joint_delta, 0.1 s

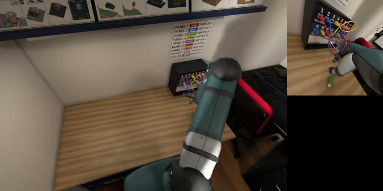R joints 39 50 108 -20 16, 534 -354 944, 20 6 -98, 62 -78 8, 10, tips 15 29 124, 15 64 125, 7 43 74. Torso joints 775. Base. Head -15 49. Camera 15 153 1725, 64 -17 -75, -26 -97 0

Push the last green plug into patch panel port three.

R522555457500310501t500500500i500500500m500500500 B500500500
